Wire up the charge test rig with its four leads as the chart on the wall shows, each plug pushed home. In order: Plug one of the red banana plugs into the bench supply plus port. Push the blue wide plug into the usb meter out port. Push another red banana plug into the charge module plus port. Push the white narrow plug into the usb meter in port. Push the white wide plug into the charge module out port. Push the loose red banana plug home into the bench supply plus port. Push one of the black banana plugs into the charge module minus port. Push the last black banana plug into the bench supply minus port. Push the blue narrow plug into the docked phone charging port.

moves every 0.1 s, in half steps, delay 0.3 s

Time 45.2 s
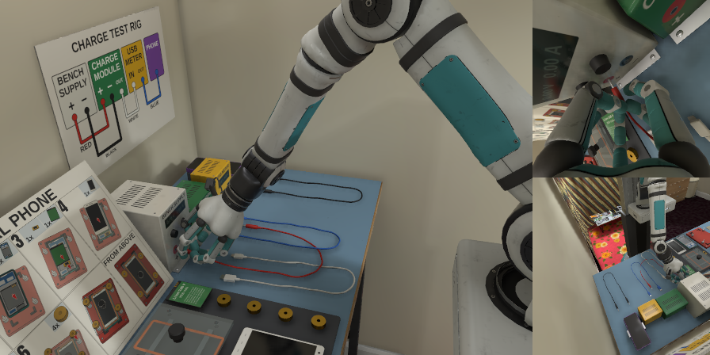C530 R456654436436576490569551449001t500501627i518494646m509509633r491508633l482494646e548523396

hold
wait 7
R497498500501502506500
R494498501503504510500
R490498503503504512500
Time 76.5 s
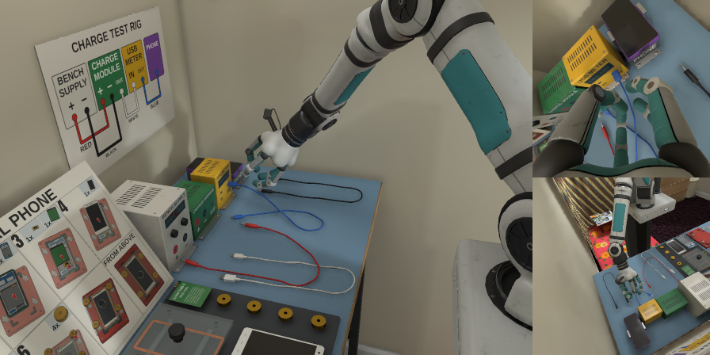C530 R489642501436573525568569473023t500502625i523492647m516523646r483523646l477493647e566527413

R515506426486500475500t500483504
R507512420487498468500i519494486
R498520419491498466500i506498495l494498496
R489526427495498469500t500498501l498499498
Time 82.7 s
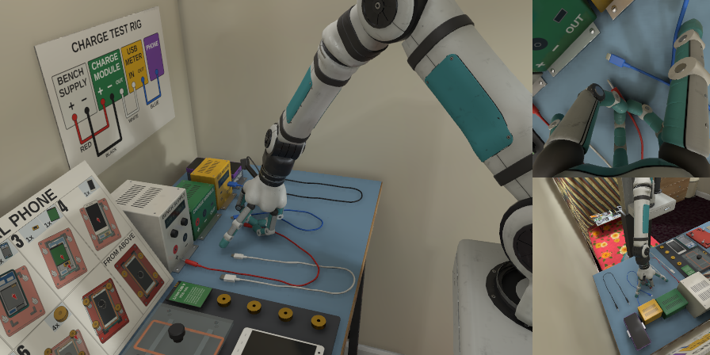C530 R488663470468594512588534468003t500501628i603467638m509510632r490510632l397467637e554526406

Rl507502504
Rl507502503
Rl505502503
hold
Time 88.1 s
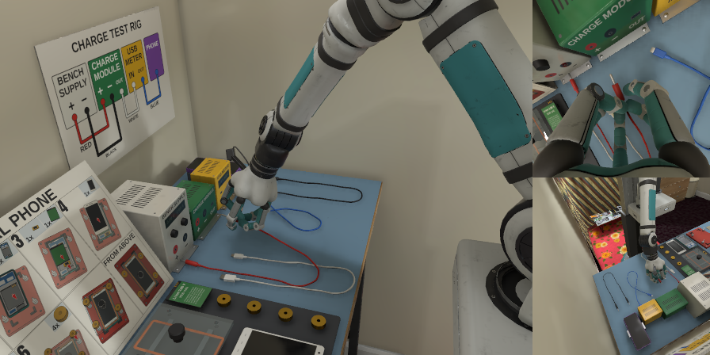C530 R479651457459591509589542481003t500503628i517494647m509509633r490509631l482494646e557517396

hold
hold
hold
hold
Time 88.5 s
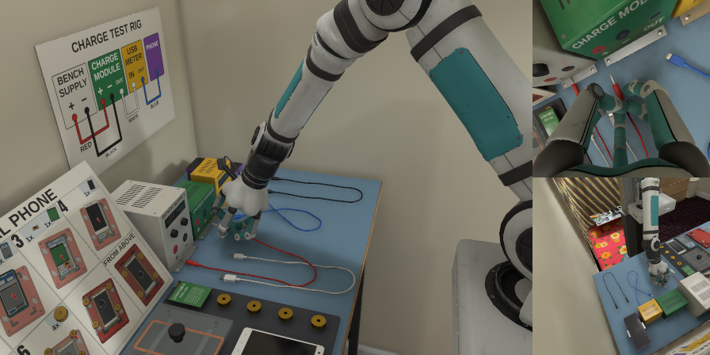C530 R475655457457590509588544483003t500503628i517494647m509509633r490509631l482494646e553520398

R493504502500498500500
R481504506500494500500
R474504508500494500500
R477504508499494502500
R484504505
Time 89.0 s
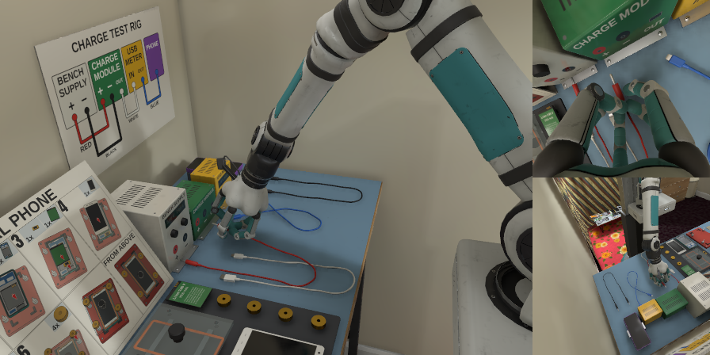C530 R474655457457590508589544484003t500503628i517494647m509509633r490509631l482494646e553521398

R490500503
R497500500
hold
hold
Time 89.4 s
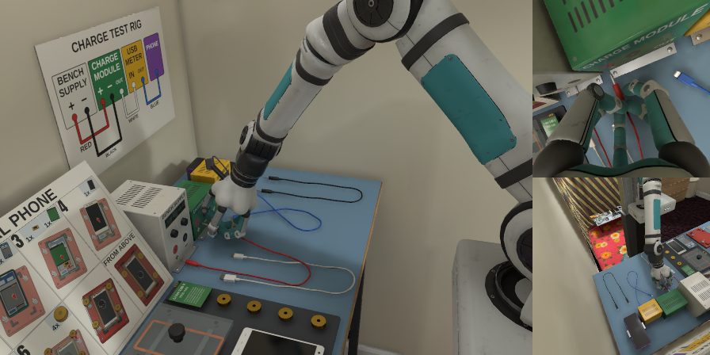C530 R468656459457590506589543487003t500503628i517494647m509509633r490509631l482494646e550524400

hold
R502500497
R500500497
R498502499
R500502500
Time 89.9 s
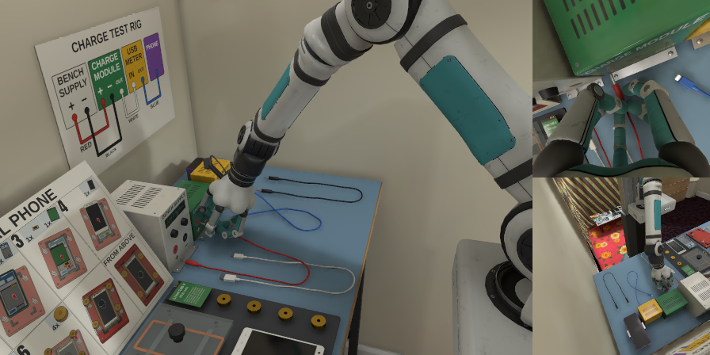C530 R467655459457590506589544487003t500503628i517494647m509509633r490509631l482494646e550525400

R500502500
R500500500
R498500499
R498498499
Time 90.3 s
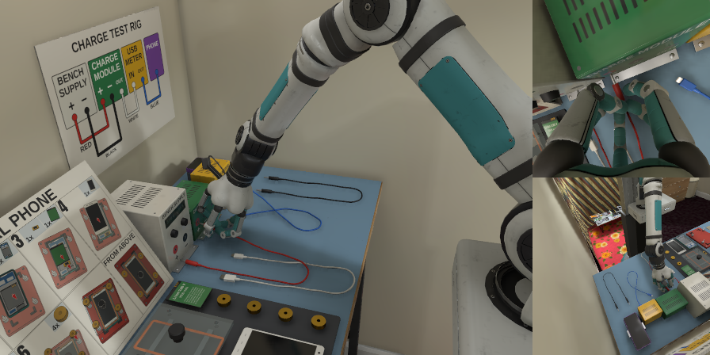C530 R466655460457590506589544487003t500503628i517494647m509509633r490509631l482494646e549525400

R501498498
R501496498500502503500
hold
hold
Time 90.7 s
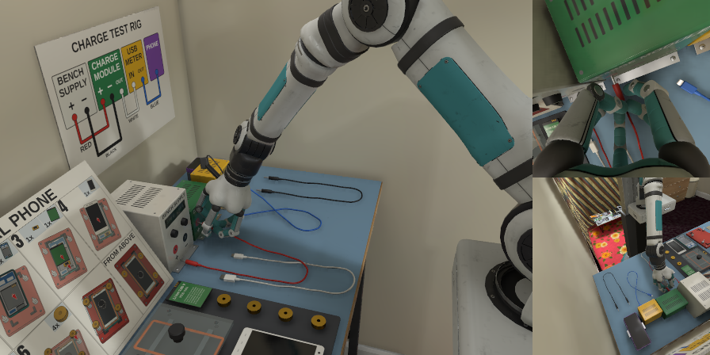C530 R465655460457590506589544487003t500503628i517494647m509509633r490509631l482494646e549525400

R503502500
hold
hold
hold
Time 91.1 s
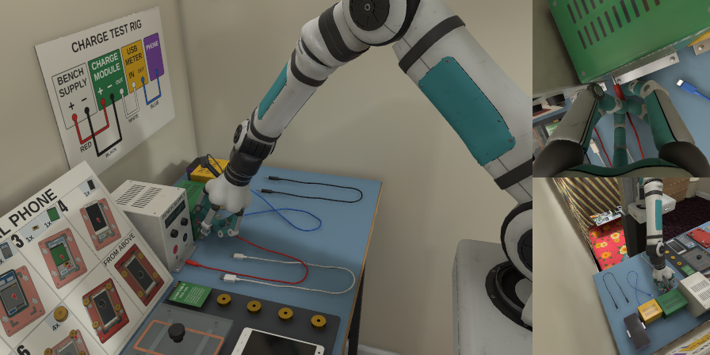C530 R465655460456590507589544486003t500503628i517494647m509510633r490509631l482494646e549525400

hold
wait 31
R501498498502504507500
R498494499504508511500
R498496499503510512500
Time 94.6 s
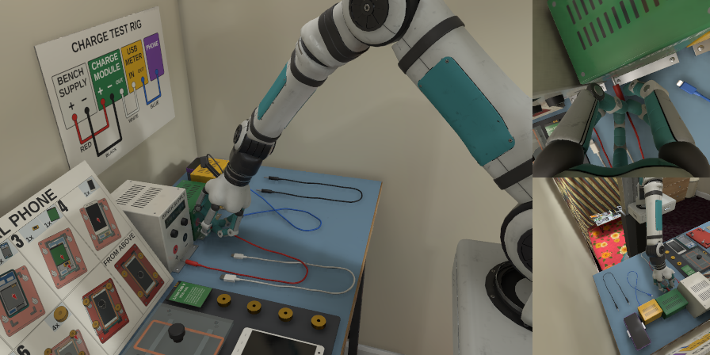C530 R465655460456590507589544486003t500503628i517494647m509510633r490509631l482494646e549525400

R498500499502510514500r507496495
R498502499503510512500
R498502499502508511500
hold
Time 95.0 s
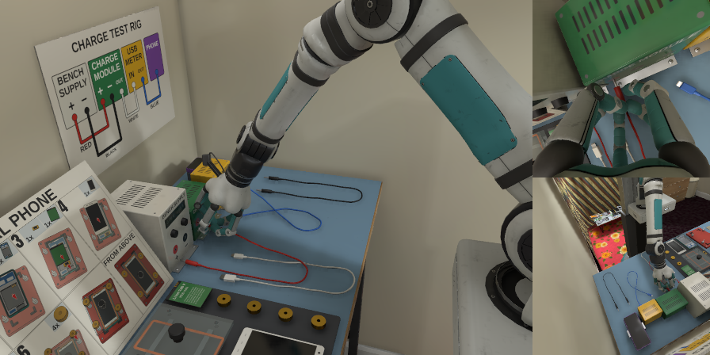C530 R464654460451587511585550483004t500503628i517494647m509510633r490508631l482494646e549524399

R501504498500502503500
hold
hold
R498502499501502506500
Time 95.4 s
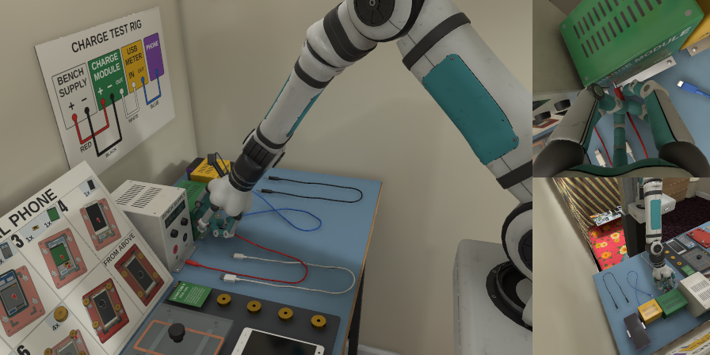C530 R463653461446583515580556479004t500503628i517494647m509511633r490509631l482494646e550524399

R497502498501504508500
R496502499502504507500
R493502500501502506500
hold
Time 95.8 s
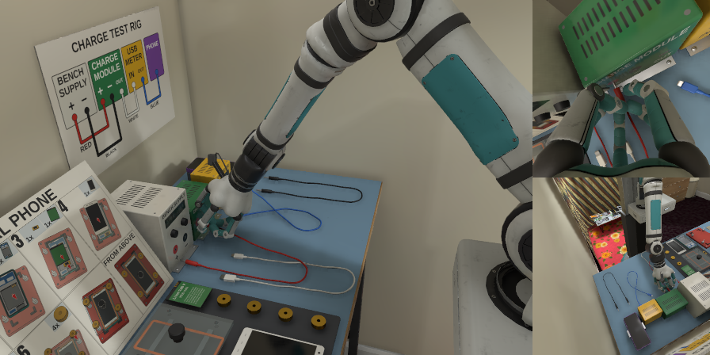C530 R463654461446582516579557478005t500503628i517494647m509511633r490509631l482494646e550524399

hold
hold
R495504496
R494504498
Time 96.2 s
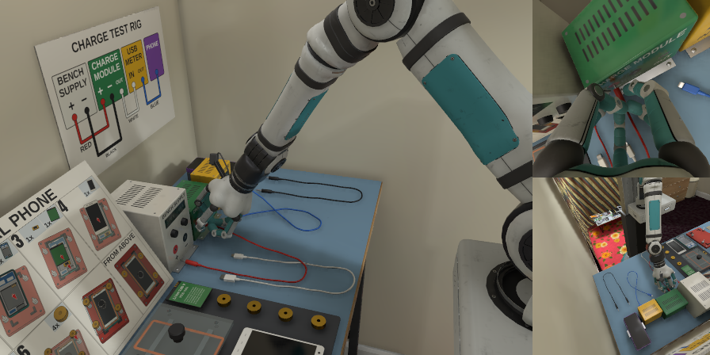C530 R463653461443581518577559476005t500503627i517494647m509511633r490509631l482494646e550524399

R491504498
R490504500
hold
R491504498
hold
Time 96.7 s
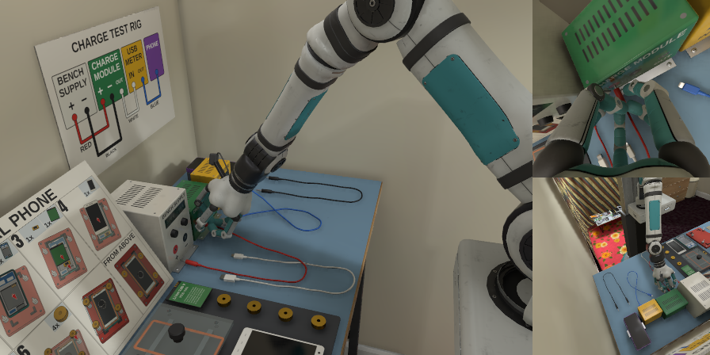C530 R462653461444581518577559476006t500503627i517494647m509511633r490510631l482494646e549524399

hold
R490504500
R487504500
R486504502
R483504502
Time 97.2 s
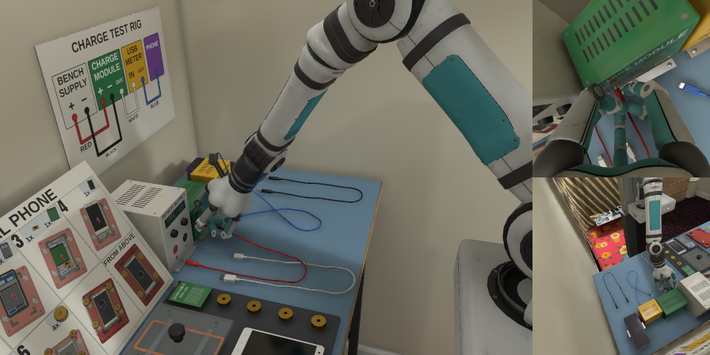C530 R462653461444581518577559476006t500504627i517494647m509512633r490510630l482494646e549524399

hold
hold
hold
R483504502
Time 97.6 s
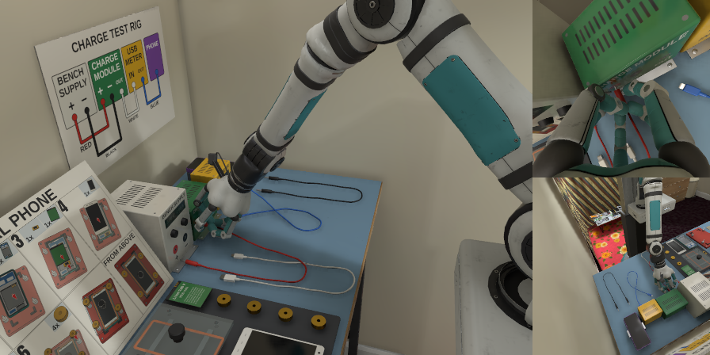C530 R462653461444581518577559476008t500504626i517494647m509513632r490511630l482494646e549525399

R480504503
R479504505
R478504506
hold
hold
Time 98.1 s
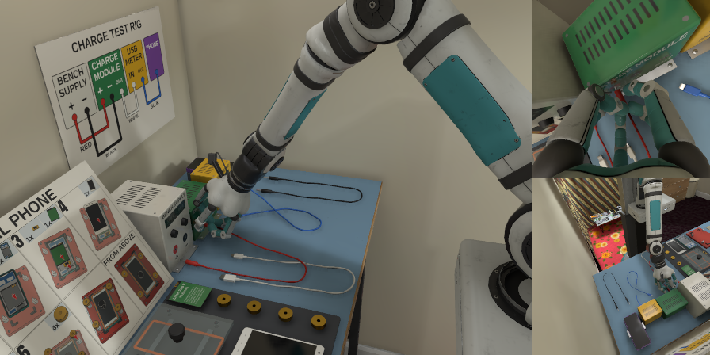C530 R462653461444581518577559476009t500505626i517494647m509514632r490512630l482494646e549525399

R490506500
hold
hold
R496506499
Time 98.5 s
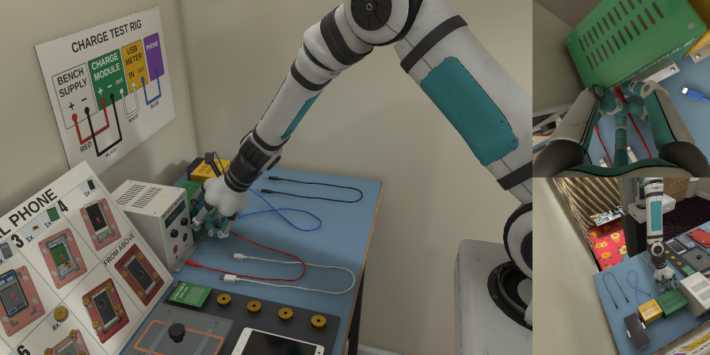C530 R460653462444581518577559476009t500505625i517494646m510513634r490512629l482494646e548525399

R502506497
R509506494
R513506492
hold
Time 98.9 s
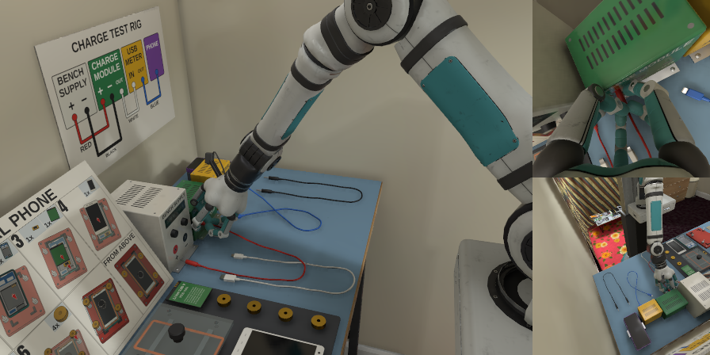C530 R460653462444581518577559476008t500505625i517494646m510513634r490512629l482494646e548525399

R508504493500500500500
hold
hold
hold
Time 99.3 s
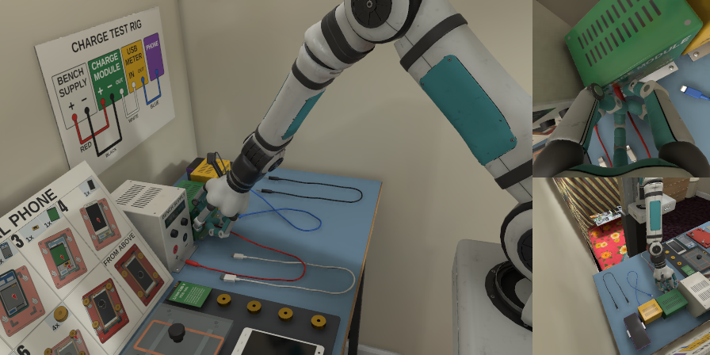C530 R461653462443580518577560476005t500503627i517494646m510511634r490509630l482494646e549524399

R509504494500500503500
hold
hold
hold
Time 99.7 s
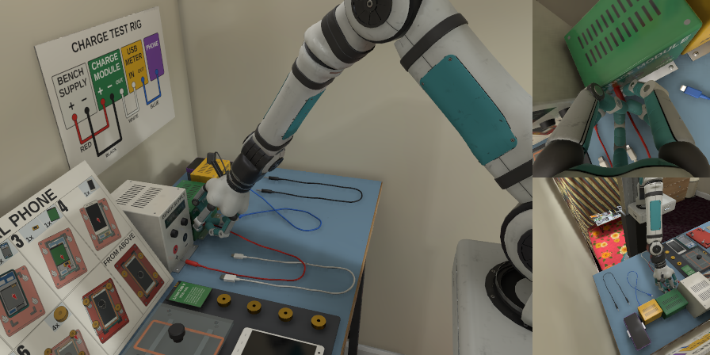C530 R461653462443580518577560476004t500503628i517494646m509511634r490509631l482494646e549524399

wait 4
Ri506498500m503507507r501504506l494498500
Rr498507507
Rm504507507r498507507l495498500
Rm504507506r497506506
Rm504506505r497505505
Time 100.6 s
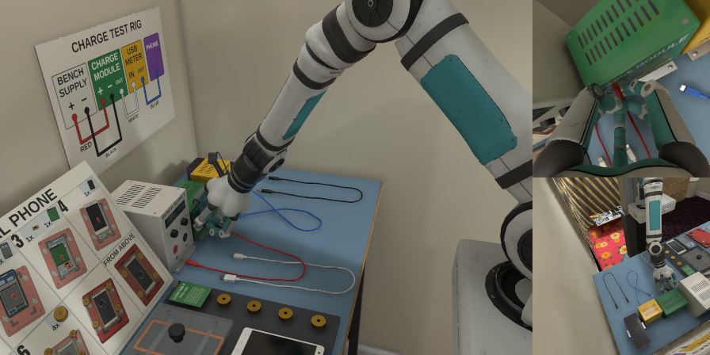C530 R461653462443580518576560476006t500503628i519493646m510512636r490510634l480494646e550524399

Rm504505505r497505505
Rr497505505
Rr497504505
Rr498503503
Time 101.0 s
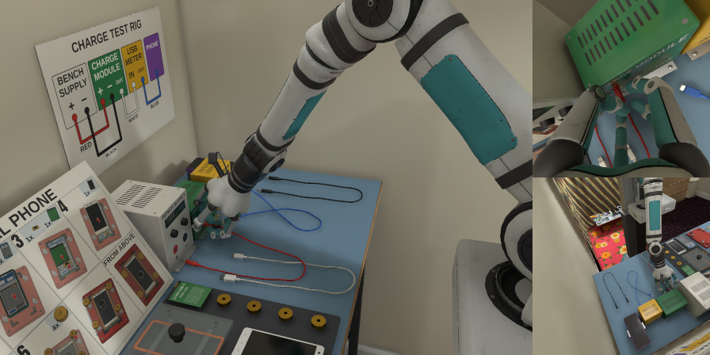C530 R461653462443580518576560476020t500506626i523492646m515521644r487518641l477492646e550524399

hold
hold
R512494491
R520480490
R532468487
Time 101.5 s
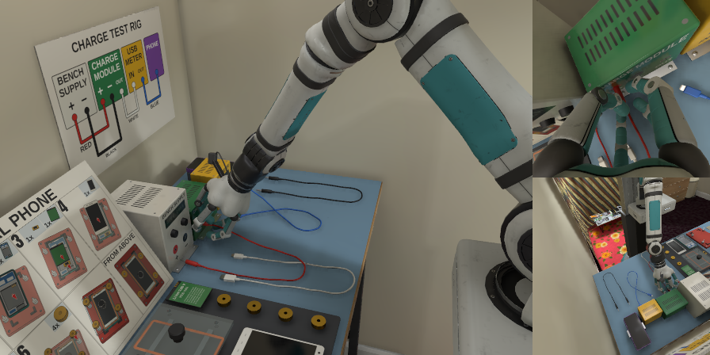C530 R461653462443580518576560476025t500506625i523492646m517523646r484523646l477492646e550524399

R543464482
R551466478
R553474479
R537490487
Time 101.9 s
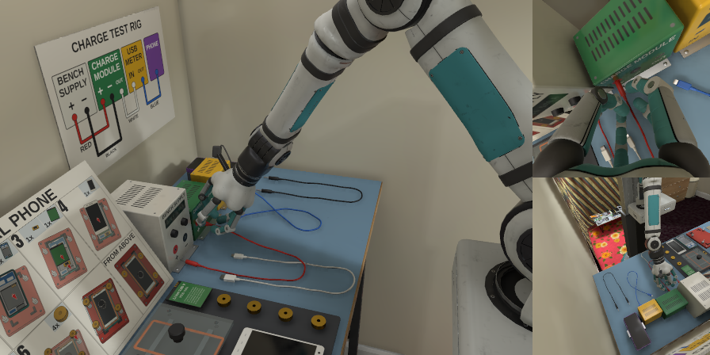C530 R465647460443580519576560476025t500506625i523492646m517523646r484523646l477492646e553520397

hold
R505506496
hold
R508504493t500491504i531490507m497496490r503496490l469490507
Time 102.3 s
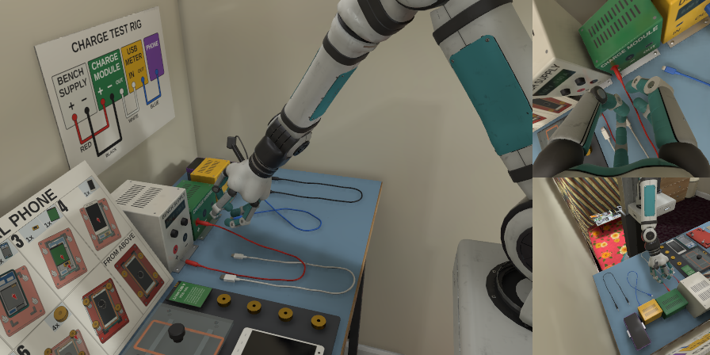C530 R473642457443580519576560476025t500506625i523492646m517523646r484523646l477492646e559514392

R516506485498498496500t500475507i590471483m496495486r504495486l410471483
R525506473494496491500t500476506
R529508464494494485500t500482503
R531510458493492480500i519494486l482494486
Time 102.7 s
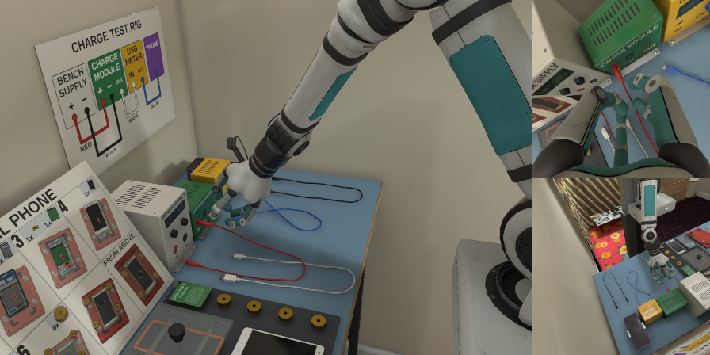C530 R473642457443580518577560476017t500501627i538487652m515520641r486520641l462488652e559514392

R528518456493490475500i506498494l494498494
R518528459496488472500
R509530467498490476500l498499498
R505528479498494486500i501500500
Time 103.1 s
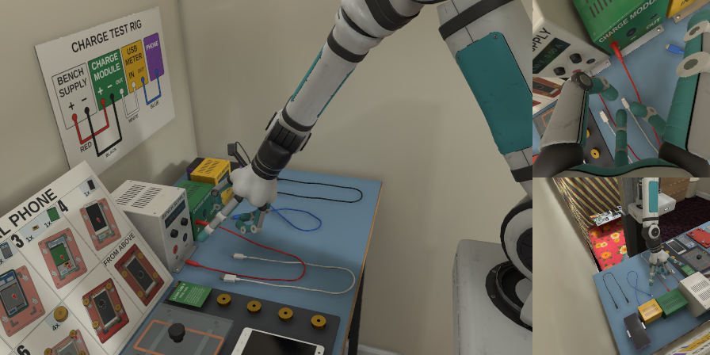C530 R479643449453587511585548478027t500479632i611464631m513518632r488518632l391465633e561511389

R505518486498498493500
R505508494l496499496
R504502498500498500500
hold
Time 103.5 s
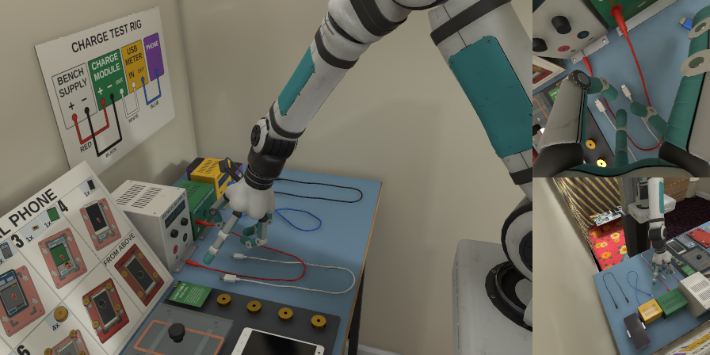C530 R480649443466594507592535482028t500478632i613463628m513518632r488518632l392465633e557513388

hold
R503522492499506502500
R502540484499510502500
R502544487500506500500
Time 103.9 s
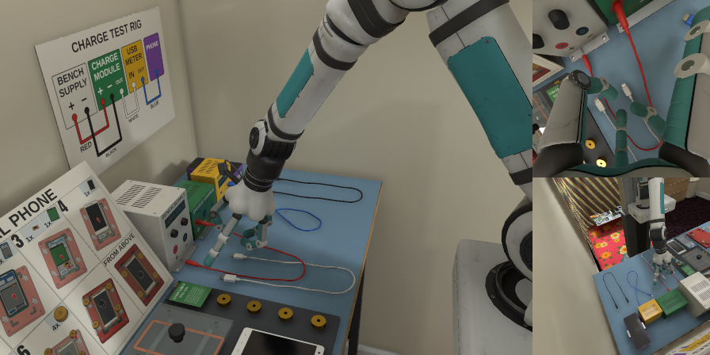C530 R480650442466594507592534483028t500478632i613463629m513518632r488518632l391465633e557513388

R504536495
R506528502
R507520508
R508516509
